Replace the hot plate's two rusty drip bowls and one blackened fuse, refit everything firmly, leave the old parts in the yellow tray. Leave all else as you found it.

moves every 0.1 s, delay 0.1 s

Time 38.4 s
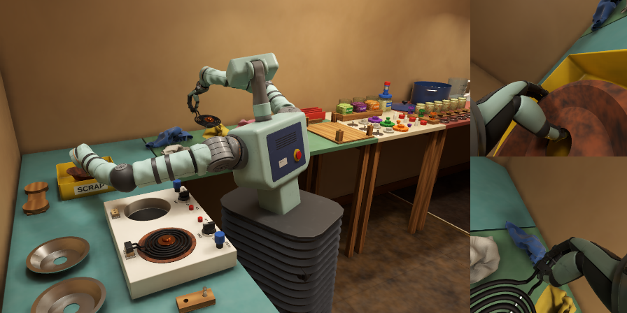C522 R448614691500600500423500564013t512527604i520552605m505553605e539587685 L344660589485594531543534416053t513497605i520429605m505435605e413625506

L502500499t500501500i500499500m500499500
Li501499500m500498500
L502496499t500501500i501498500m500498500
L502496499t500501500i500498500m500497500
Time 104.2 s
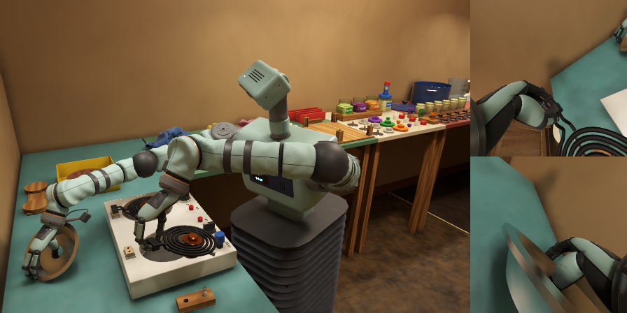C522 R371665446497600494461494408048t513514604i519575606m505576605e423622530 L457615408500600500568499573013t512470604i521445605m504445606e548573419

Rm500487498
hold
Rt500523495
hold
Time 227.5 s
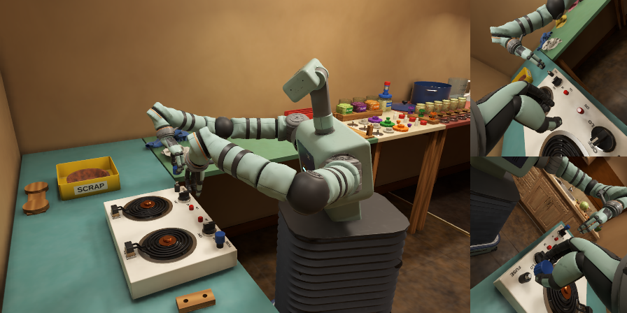C522 R449630537499600500556500417021t513522604i520554605m505556605e488610595 L472622480500600500549500413022t513478604i517443606m503443606e540590417

hold
hold
R503503502
R503508502
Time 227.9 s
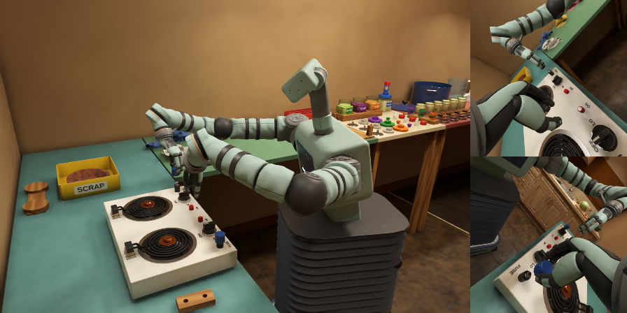C522 R448631537500600500556500417021t512522604i520554605m505556605e488610595 L471623479500600500549500413022t513478604i517443606m503443606e540590417

R501514502t501514496
R500518501
R501517501
R502511501
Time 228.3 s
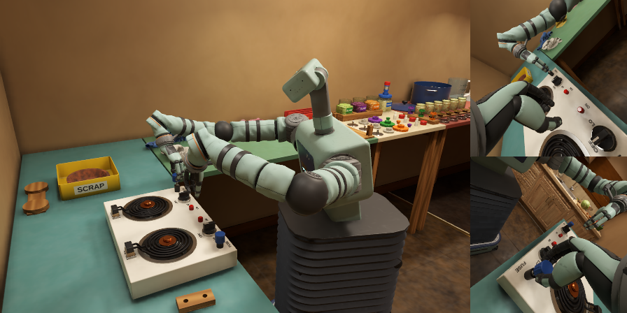C522 R448638537500600500556500417021t512522604i520554605m505556605e488614596 L471623479500600500549500413022t513478604i517443606m503443606e540590417

R502505501
hold
hold
hold
hold
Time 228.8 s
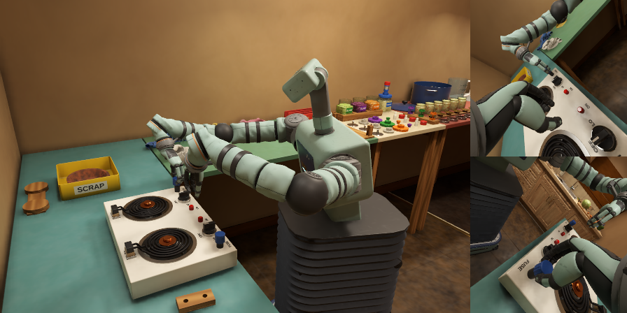C522 R448641537500600500556500417021t512522604i520554605m505556605e489617596 L471623479500600500549500413022t513478604i517443606m503443606e540590417

R502500501
R503502502
R503503502
R502503501
R501501501
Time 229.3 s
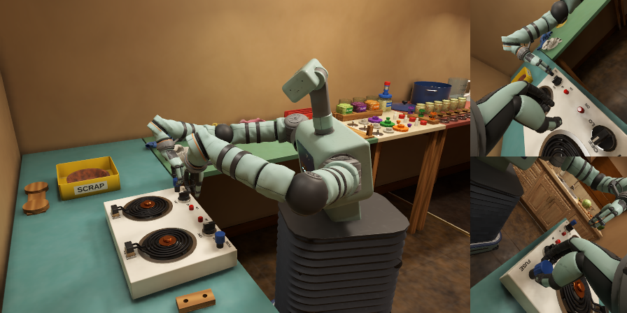C522 R449642537500600500556500417021t512522604i520554605m505556605e489618597 L471623479500600500549500413022t513478604i517443606m503443606e540590417

Rt502515496
hold
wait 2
R502499501500511500500
R502499501500524500500
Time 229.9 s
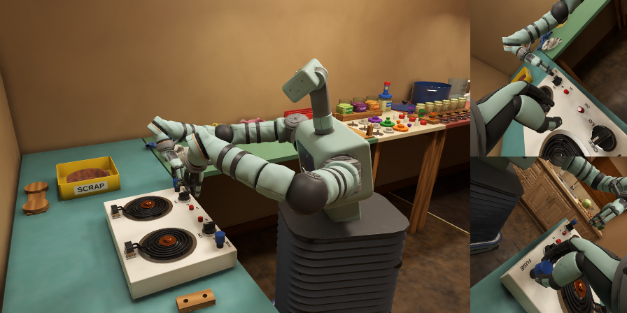C522 R448643537500600500556500417021t512522604i520554605m505556605e489618597 L471623479500600500549500413022t513478604i517443606m503443606e540590417

R501499501500537500500t503517495i499493498m500492497
R501499501500548500500t503519494i498492497m500491497
R502499501499553500500t503521493i498490497m500490496
R501500500499554500500t503522493e507502526
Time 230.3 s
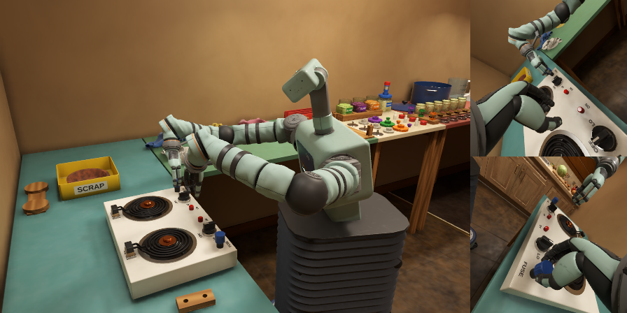C522 R448643537500600501505501400020t512522604i520554605m506556605e491623610 L471623479500600500549500413022t513478604i517443606m503443606e540590417

R501500500499553500500t504523492i499489496m499488495
R501499500500553500500m499489496
R501500500500553500500t504522493e496485495
R501499500500554501500
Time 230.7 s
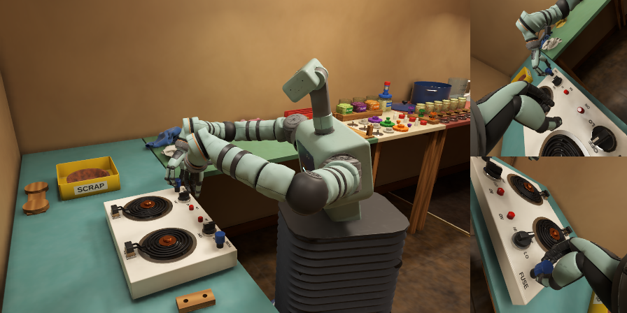C522 R448643537501600501431501428020t512523604i520554605m505556604e493620618 L471623479500600500549500413022t513478604i517443606m503443606e540590417

R501499500500554500500
R500500500500554500500
R500499500501554500500
R501499500501551501500t503516495i498493498m500492497
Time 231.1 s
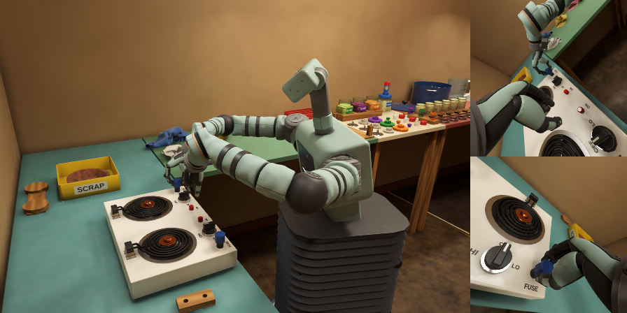C522 R448643537501600499400501501020t512522604i521554605m505556604e489610609 L471623479500600500549500413022t513478604i517443606m503443606e539590417

R500499501501542501500t501505499i499498499m500497499
R500499501501531500500t500499500i500501500m500501500
R501499501501517500500t500499500
R501498501500503501500t500499500i500502500m500502500
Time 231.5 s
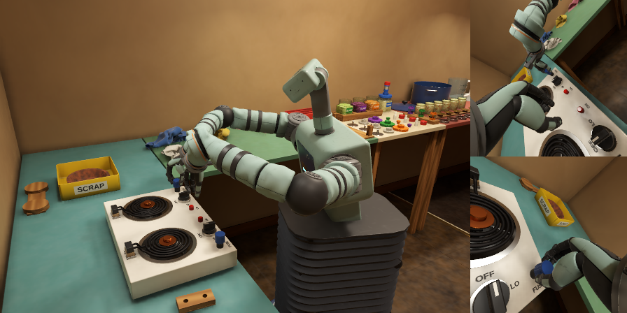C522 R448643537500600500420500560022t512521604i520555605m505556605e489597594 L471623479500600500549500413022t513478604i517443606m503443606e539590417

R501498501500489500500t501498500i500503500m500502500
R502499501500477500500t501495500i500505500m500505500e498522520
R502499501500463500500t501496500i500505500m500505500
R502499502500452500500m500503500
